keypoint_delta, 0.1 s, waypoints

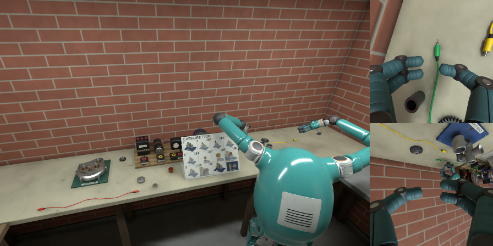R 911 729 1312, -64 59 49, -63 -5 -77, 26, tips 0 -22 129, 12 21 130, -12 21 130. L 557 916 1484, 36 82 45, 48 25 -84, 23, tips 0 21 130, 12 -20 131, -12 -20 130. Base. Camera 971, 0 46 89, 100 -1 0

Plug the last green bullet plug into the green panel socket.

R501500500503501504497500497t500500500i500501500m500500500 L499504500499497504503500497t500500500i500500500m500500500 B500500500
